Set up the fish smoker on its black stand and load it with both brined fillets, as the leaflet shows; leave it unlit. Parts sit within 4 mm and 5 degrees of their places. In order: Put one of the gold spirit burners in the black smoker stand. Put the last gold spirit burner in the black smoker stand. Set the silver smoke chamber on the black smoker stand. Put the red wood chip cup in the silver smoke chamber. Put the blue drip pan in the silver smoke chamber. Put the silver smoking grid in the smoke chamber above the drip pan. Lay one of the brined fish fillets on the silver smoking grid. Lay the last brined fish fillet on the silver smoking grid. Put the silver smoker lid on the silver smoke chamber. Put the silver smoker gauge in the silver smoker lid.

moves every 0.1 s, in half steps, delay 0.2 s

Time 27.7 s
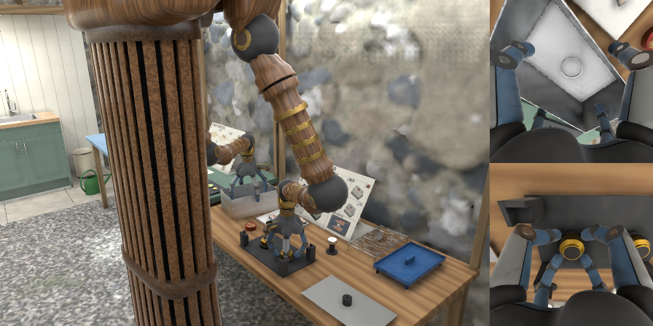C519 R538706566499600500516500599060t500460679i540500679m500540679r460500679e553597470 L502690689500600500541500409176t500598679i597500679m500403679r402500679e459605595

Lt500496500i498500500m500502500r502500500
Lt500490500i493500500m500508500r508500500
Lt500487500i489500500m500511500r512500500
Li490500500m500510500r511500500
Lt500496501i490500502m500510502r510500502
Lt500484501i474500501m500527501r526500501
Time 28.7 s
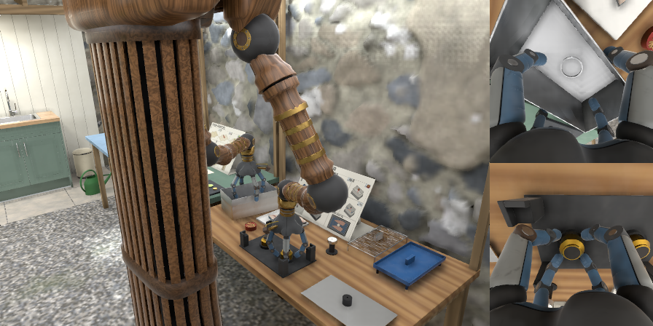C519 R538706566499600500516500599060t500460679i540500679m500540679r461500679e553597470 L502690689500600500541500409153t500587680i556500679m500414680r444500679e459605595

Li488500494m500564484r512500494
Li499500501r501500501
Lt500454492i503500503r497500503
hold
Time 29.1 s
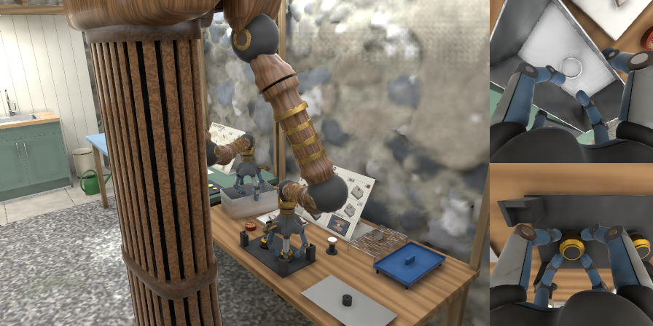C519 R538706566499600500516500599060t500460679i540500679m500540679r461500679e553597470 L502690689500600500541500409152t500583679i528500669m500412679r473500669e459605595

hold
R498486500 L498486498t500455493i499500500r500500499
R500472500 L499474494500502500500
R507452496500504500500 L504458481500506500500
R521440491500510500500t500503500i496500500m500497500r503500500 L508448463500512500500
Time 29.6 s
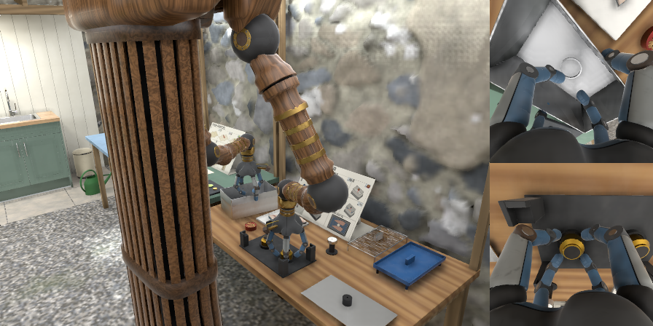C519 R538704566499600500516500599060t500460679i540500679m500540679r461500679e554596469 L502689689500600500541500409152t500583679i529500670m500412679r471500670e458605594

R541436489500516500500t500505500i494500500m500494500r505500500 L512442440500522500500
R561442487500524500500t500505500r505500500e502490473 L515446421500528500500
R580456483500532500500t500505500i494500500m500494500r505500500e494494475 L519454408498532500500
R596472481498538500500t500505500i495500500m500494500r505500500e493498479 L521462401496534501500
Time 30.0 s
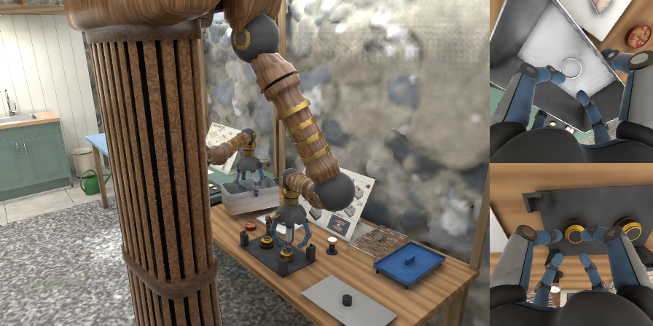C519 R545691565500600501526500597053t500464679i536500679m500536679r464500679e556593463 L504678679500600500529500404152t500583679i528500670m500411679r471500669e443608591

R604486479498540500500t500503499i495500498m500495498r504500498e491500488 L521464401496536501500
R604494479500542498500t500512495i482500492m500482492r517500492e488502492 L521466401496536499500
R604496479500542498500t500502499i496500498m500496498r504500499e487504499 L521468399496536499500
R604494479500540498500t500508497i488500495m500488495r512500496e491508506 L521472397496536501500
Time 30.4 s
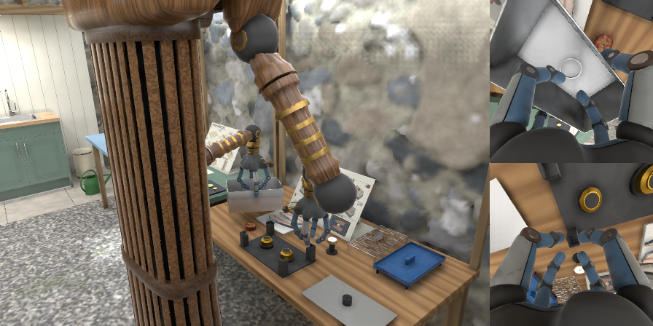C519 R569686560499600500556501583037t500470678i527500677m500527677r471500677e554593459 L510670655499600500499500400152t500583679i528500670m500412679r471500669e425609596

R604494479500540498500t500496503i508500504m500508504r493500504 L522478395496538501500
R604494479500542498500t500501500i499500500m500500501r501500500 L524486394496538499500e487498513
R604494479502542498500t500495503i509500504m500509504r492500504 L523490397498536500500
R604496479501540496500 L523492397498536500500
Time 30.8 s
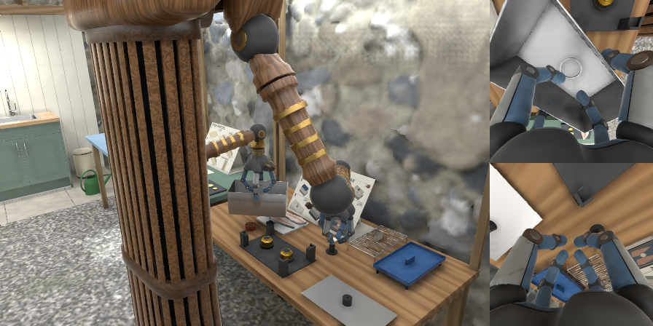C519 R593685556498600500579501561031t500473678i524500677m500524677r475500677e553595462 L515666632499600500471499404152t500583679i528500670m500412679r471500669e418608600

R604496479499540496500 L522494395496538501500
R604494479500542498500 L522494395496538501500
R604492479499542496500e541486530 L522494395496538499500
R604492479499540496500e551478528 L523494397496536499500
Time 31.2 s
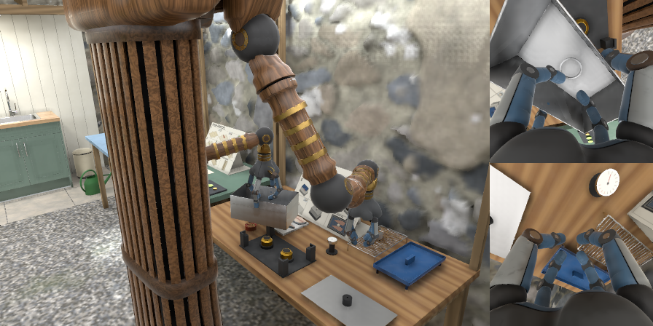C519 R617684551498600500595502532039t500471679i529500678m500529678r471500679e557595469 L521666609498600499445498417152t500583679i528500670m500412679r471500669e419608599

R604494481501540496500e555474529 L521494401498534500500
R602494482501540496500e558470530 L519496410498532500500
R593492484501536496500e554470531 L513502428498526498500
R577490487501530496500e547472529 L509506449498518498500
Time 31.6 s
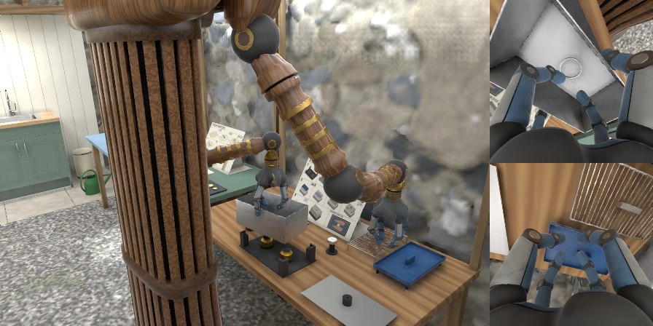C519 R637683547499600500600501505039t500470679i529500678m500529678r471500679e569589475 L525666589497600499427497432152t500583679i528500670m500412679r471500669e424609596

R554492492499522496500e535478521 L502506473498510500500
R532494495500514498500 L498504490498504500500
R514496497 L498500498
L498496498
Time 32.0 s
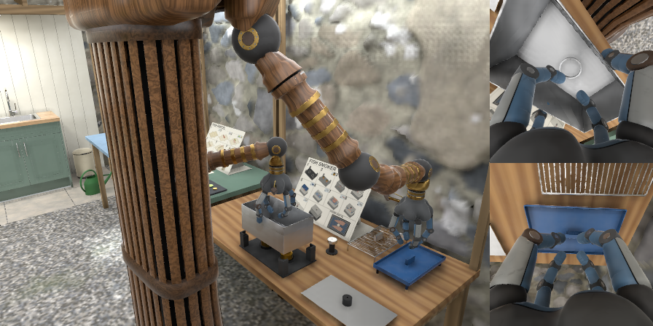C519 R654683544499600500599501483039t500470679i529500678m500529678r471500679e577584479 L528668579497600498419496442152t500583679i528500670m500412679r471500669e426609594

hold
hold
L496496501
L497500503500502500500
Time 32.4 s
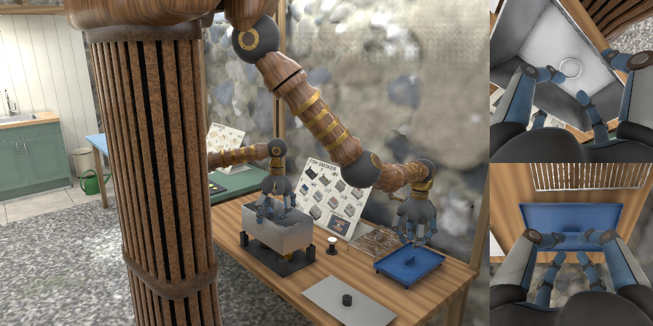C519 R654682544499600500599501483039t500470679i529500678m500529678r471500679e577584479 L528668579497600498419496442152t500583679i528500670m500412679r471500669e427609594

L497504503
L498504500
L498504498
L498504500
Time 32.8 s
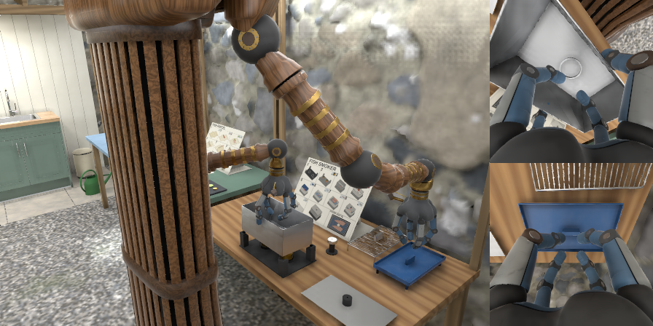C519 R654682544500600500599500483039t500470679i529500678m500529678r471500679e577584479 L528670580497600498418496443152t500583679i528500670m500412679r471500669e426609594

L498502502
L498500502
L500498502
L498500500
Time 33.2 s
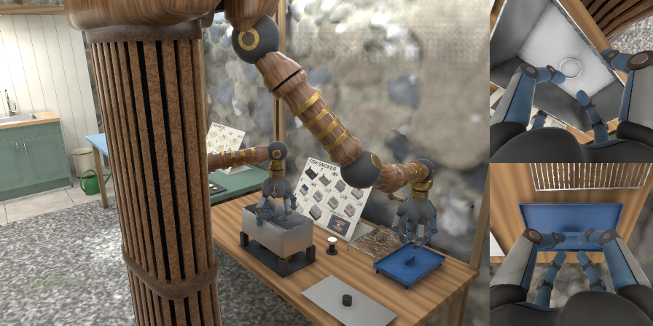C519 R654682544500600500599500483039t500470679i529500678m500529678r471500679e577584479 L528672580497600498418496443152t500583679i528500670m500412679r471500669e427609594

L496502499502500498500
L495504497503500495500
L493504497
L491506498503500495500
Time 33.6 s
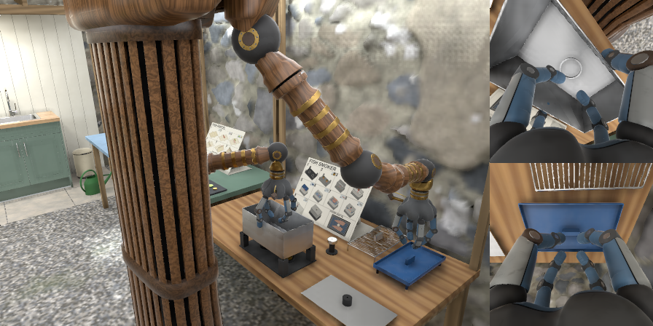C519 R654682544500600500599500483039t500470679i529500678m500529678r471500679e577584479 L528673580498600499418497442152t500583679i528500670m500412679r471500669e426609595

L493502497
hold
L498496498
hold
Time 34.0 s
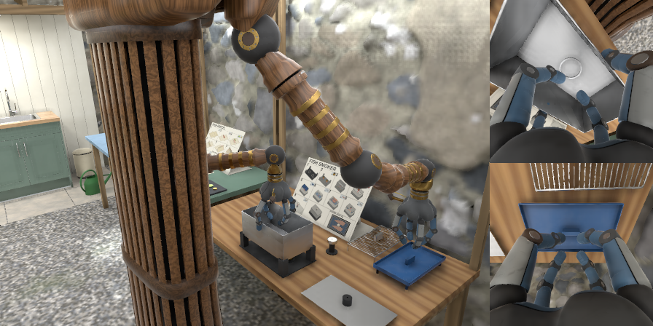C519 R654682544500600500599500483039t500470679i529500678m500529678r471500679e577584479 L528675579500600500418500442152t500583679i528500670m500411679r471500669e424609596

Lt500457494m500563489r500500501
L496500501t500479499m500532499
Lt500501500m500500501r500500499
Li501500500m500499500r499500499
Lt500502500i502500500m500499500r498500500
Lt500502500i503500500m500499500r497500501
L498500500t500503500i504500501m500498500r496500501
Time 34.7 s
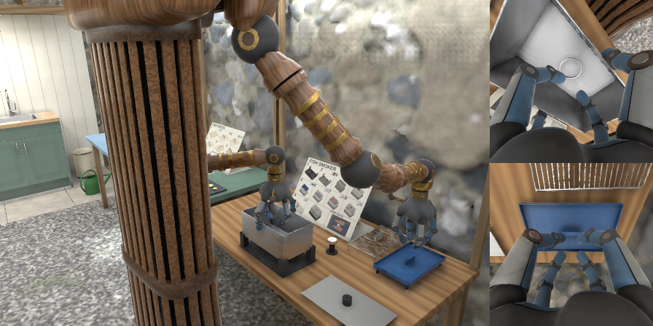C519 R654682544500600500599500483039t500470679i529500678m500529678r471500679e577584479 L527675579500600500418500442158t500586679i529500670m500408679r471500669e424609596

Lt500507500i520500505m500491500r479500506
Lt500510500i534500507m500486500r464500508
Lt500513500i545500507m500485500r454500508
Lt500513500i544500504r455500504
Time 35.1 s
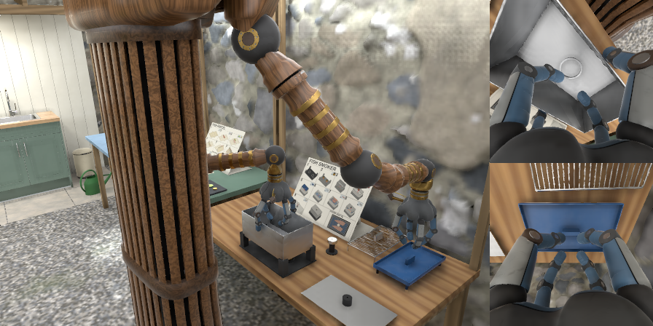C519 R654682544500600500599500483039t500470679i529500678m500529678r471500679e577584480 L528675579500600500418500442168t500591679i539500673m500403679r460500673e424609596

Lt500508500i535500501m500496500r467500501
Lt500501500r480500500
Lt500497500i510500499
Lt500495500
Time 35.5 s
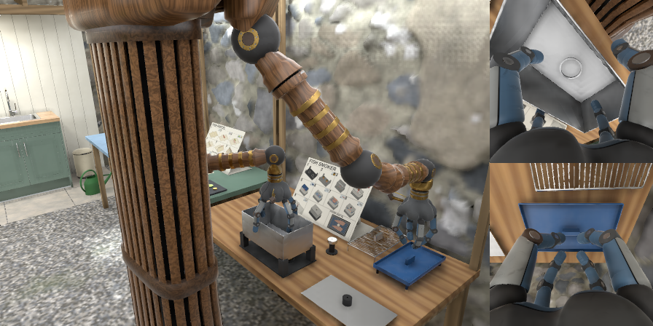C519 R654682544500600500599500483039t500470679i529500678m500529678r471500679e577584479 L528675579500600500418500442195t500605679i589500679m500390679r410500679e424609596

Lt500496500m500501500
Lt500496500i501500500m500503500
Lt500496500m500504500
Lm500504499
Lm500504499
Lm500504499
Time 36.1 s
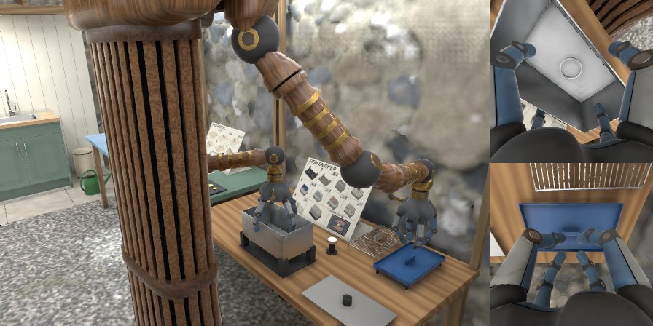C519 R654682544500600500599500483039t500470679i529500678m500529678r471500679e577584479 L528675579500600500418500442181t500596679i595500679m500395679r405500679e424609596

Lm500504500
L496492501m500504500
L496478501m500504500
L495462503m500505500
L492450510500504500500t500501500i498500500m500502500e503500505
